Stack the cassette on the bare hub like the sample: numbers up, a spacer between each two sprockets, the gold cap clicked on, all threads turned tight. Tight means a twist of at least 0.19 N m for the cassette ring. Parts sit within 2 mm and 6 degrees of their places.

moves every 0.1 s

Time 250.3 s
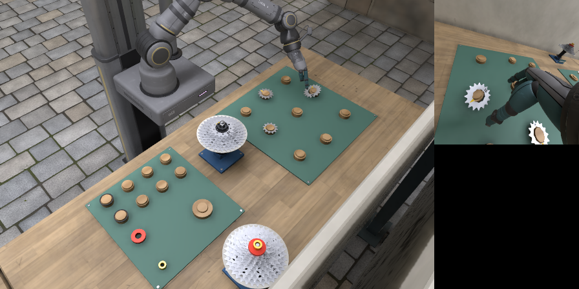C550 R585704501535594507506505400058t513491604i513588604m505537563e493627521

R507520501501519493500
R507518500501516494500
R507517500500511496500
R506514499500507497500
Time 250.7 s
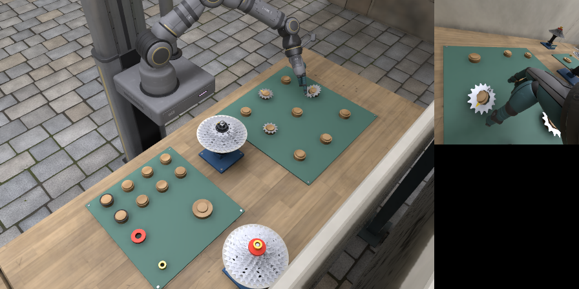C550 R588710501541591501489506401058t513491604i513588604m505537563e498634525

R504509499
hold
hold
hold
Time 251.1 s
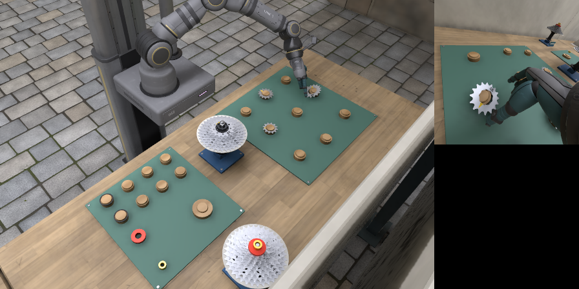C550 R589713501543590499485506401058t513491604i513588604m505537563e499637525

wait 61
R501493500
R502488500
R507489501
R511495502501501499500
